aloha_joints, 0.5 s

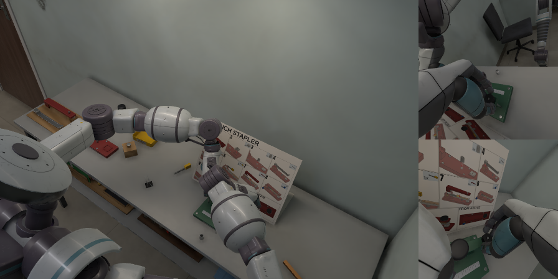R joints 103 63 -78 124 45 -101 102, 668 -330 112, 0 -1 -100, 69 -72 0, 24, tips 22 36 154, 34 80 155, 9 80 155. L joints 112 12 -84 78 116 -81 -74, 670 -170 113, 0 0 -100, 73 68 0, 24, tips 21 -35 154, 34 -79 155, 9 -79 155. Torso joints 393. Base. Camera -37 -653 1250, 58 40 -71, 58 -82 1
[1.948, 0.215, -1.465, 1.360, 2.027, -1.413, -1.298, 0.20, 0.021, -0.035, 0.154, 0.034, -0.079, 0.155, 0.009, -0.079, 0.155, 1.802, 1.105, -1.361, 2.162, 0.793, -1.760, 1.778, 0.20, 0.022, 0.036, 0.154, 0.034, 0.080, 0.155, 0.009, 0.080, 0.155, 0.393, 0.000, 0.000, 0.000]

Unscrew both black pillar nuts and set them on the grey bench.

[1.957, 0.276, -1.486, 1.454, 1.982, -1.255, -1.073, 0.04, 0.023, -0.050, 0.150, 0.033, -0.071, 0.153, 0.009, -0.071, 0.152, 1.796, 1.178, -1.361, 2.189, 0.786, -1.558, 1.538, 0.04, 0.023, 0.053, 0.149, 0.032, 0.071, 0.153, 0.009, 0.071, 0.152, 0.392, 0.000, 0.000, 0.000]
